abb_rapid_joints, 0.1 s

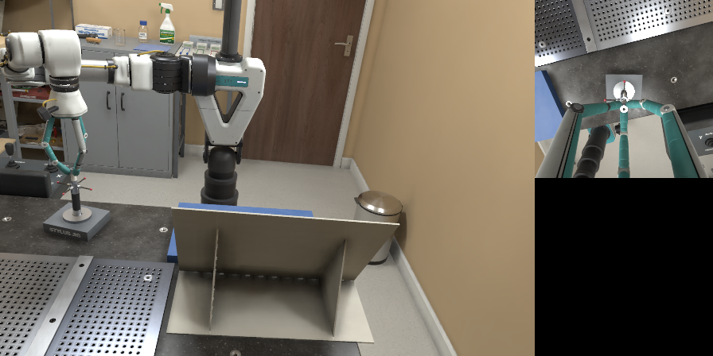R joints 97 79 -71 104 -85 110 -15, 439 -406 163, 0 0 -100, -76 -65 0, 9, tips 0 -11 199, 9 6 199, -9 5 199. Torso joints 283. Base. Camera 1461 -139 680, -87 19 -45, 15 98 11
MoveAbsJ [96.6,79.2,-70.5,103.6,-84.9,110.0,-15.1], vmax, fine, tool0;
g_MoveTo 8.6;
Set_thumb [0.0,-10.6,198.7];
Set_index [9.3,5.5,199.3];
Set_middle [-9.2,5.5,199.2];
Set_torso [282.9];
Set_base [0.0,0.0,0.0];

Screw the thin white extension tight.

MoveAbsJ [96.4,79.1,-70.3,103.7,-85.1,110.2,21.8], vmax, fine, tool0;
g_MoveTo 0.0;
Set_thumb [0.0,-0.4,195.0];
Set_index [-4.5,-0.9,194.2];
Set_middle [3.5,-3.0,193.9];
Set_base [0.0,-0.1,0.0];
